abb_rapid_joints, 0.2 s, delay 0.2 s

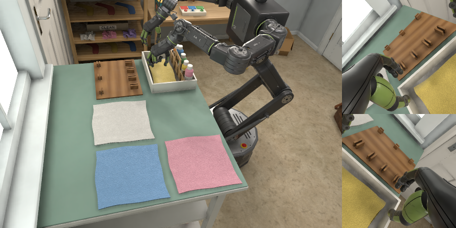R joints 85 36 -79 101 59 -78 56, 546 -101 944, -3 0 -100, 98 18 -3, 47, tips 15 16 124, 23 77 126, 6 78 125, -10 40 66, -22 39 60. L joints 92 37 -88 100 63 -73 58, 551 108 945, -3 1 -100, -99 16 3, 47, tips 15 -16 125, 24 -77 125, 7 -78 126, -10 -41 66, -21 -39 60. Torso joints 360. Base. Camera 809 1174 1682, -22 -68 -70, -97 24 7
T_ROB_R: MoveAbsJ [85.1,35.7,-78.9,101.4,58.6,-78.0,55.8], vmax, fine, tool0;
T_ROB_R: g_MoveTo 46.7;
T_ROB_R: Set_thumb [14.8,15.9,124.3];
T_ROB_R: Set_index [23.5,77.4,125.5];
T_ROB_R: Set_middle [6.3,78.0,125.3];
T_ROB_R: Set_ring [-9.9,40.4,66.1];
T_ROB_R: Set_little [-21.7,38.8,59.9];
T_ROB_L: MoveAbsJ [92.3,36.6,-88.2,100.4,62.8,-72.7,58.2], vmax, fine, tool0;
T_ROB_L: g_MoveTo 46.9;
T_ROB_L: Set_thumb [14.6,-15.8,124.6];
T_ROB_L: Set_index [23.5,-77.4,125.5];
T_ROB_L: Set_middle [6.7,-78.1,125.8];
T_ROB_L: Set_ring [-10.1,-40.7,66.0];
T_ROB_L: Set_little [-21.5,-38.8,59.5];
Set_torso [360.1];
Set_base [0.0,0.0,0.0];

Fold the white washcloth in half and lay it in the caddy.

T_ROB_R: MoveAbsJ [85.2,35.1,-79.0,101.0,58.5,-78.2,55.9], vmax, fine, tool0;
T_ROB_R: g_MoveTo 47.0;
T_ROB_R: Set_thumb [15.0,15.5,124.3];
T_ROB_R: Set_index [23.4,77.6,125.6];
T_ROB_R: Set_middle [6.2,78.0,125.2];
T_ROB_R: Set_little [-21.4,39.3,59.5];
T_ROB_L: MoveAbsJ [92.1,37.0,-88.1,100.3,62.9,-72.4,57.8], vmax, fine, tool0;
T_ROB_L: g_MoveTo 47.0;
T_ROB_L: Set_thumb [14.8,-15.5,124.7];
T_ROB_L: Set_index [23.5,-76.8,125.5];
T_ROB_L: Set_middle [6.8,-77.5,125.7];
T_ROB_L: Set_ring [-10.1,-40.8,65.7];
T_ROB_L: Set_little [-20.7,-38.7,59.2];
Set_base [6.5,38.2,0.0];
